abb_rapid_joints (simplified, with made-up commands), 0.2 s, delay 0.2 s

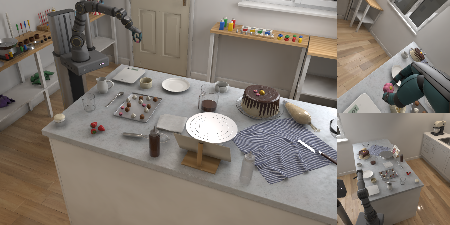R joints -48 10 -24 89 11 46 -11, 487 241 247, 0 0 -100, 85 53 0, 11, tips 13 23 104, 13 55 106, 5 38 54. Torso joints 576. Base. Camera 2273 -1113 1162, -60 56 -57, 68 74 1
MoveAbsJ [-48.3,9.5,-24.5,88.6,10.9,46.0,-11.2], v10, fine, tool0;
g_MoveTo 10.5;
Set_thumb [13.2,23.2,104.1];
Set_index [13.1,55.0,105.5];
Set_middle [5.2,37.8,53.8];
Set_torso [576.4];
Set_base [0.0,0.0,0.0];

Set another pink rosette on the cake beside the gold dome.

g_MoveTo 0.0;
Set_thumb [13.7,29.1,102.9];
Set_index [13.8,48.9,104.1];
Set_middle [5.1,37.3,54.5];
Set_base [-31.8,123.2,-10.1];
